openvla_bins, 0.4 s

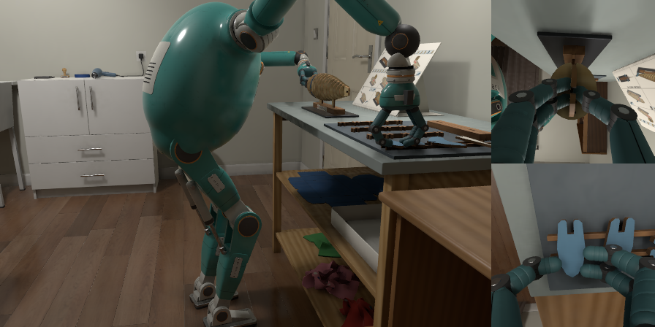R 350 -38 974, 4 97 24, 99 -8 14, 21, tips 0 -21 129, 12 19 130, -12 15 130. L 298 -353 1866, 14 66 -74, 99 -5 14, 0, tips 0 8 145, 12 -9 146, -12 -9 146. Base. Camera 1017, -1 -97 -24

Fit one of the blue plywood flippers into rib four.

128 113 127 128 124 128 13 128 129 128 128 127 129 128 127 128 128 128 128 128 128 128 0 128 128 128 128 128 128 128 128 128 128 128 128
